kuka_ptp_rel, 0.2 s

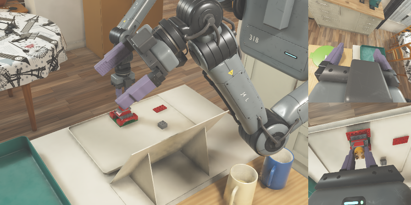R joints 33 89 -80 97 -44 -6 4, 261 -571 123, 0 0 -100, -100 -1 0, 31. L joints 51 -10 -16 101 5 -98 14, 659 52 639, 79 -20 -58, -12 -98 17, 94. Torso joints 680. Base. Camera 939 553 984, -50 -66 -56, -81 59 3

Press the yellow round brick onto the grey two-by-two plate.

R: PTP_REL {A1 -0.02, A2 -0.11, A3 -0.01, A4 -0.13, A5 0.01, A6 0.06, A7 -0.03}
R: GRIP(57.6)
